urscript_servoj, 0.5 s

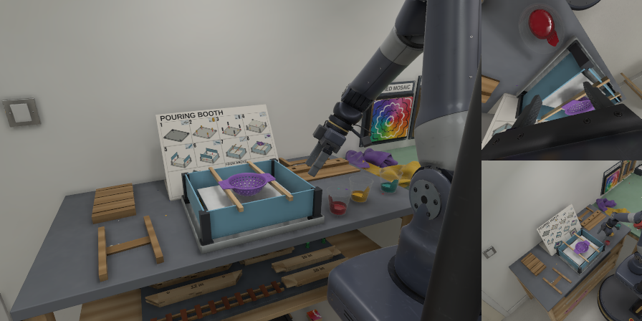R joints 10 20 108 38 53 83, 435 44 141, 17 47 -86, -90 44 6, 84. Torso joints 499. Base. Camera -238 467 443, 90 -28 -34, -31 -95 -4
servoj([0.1830, 0.3511, 1.8862, 0.6677, 0.9294, 1.4429])
rq_move(60)
set_torso([0.499])
set_base([0.000, 0.000, 0.0000])

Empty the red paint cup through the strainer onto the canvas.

servoj([0.6072, 0.3984, 2.1642, 1.1175, 0.8933, 0.7820])
set_base([0.000, 0.000, -0.0001])
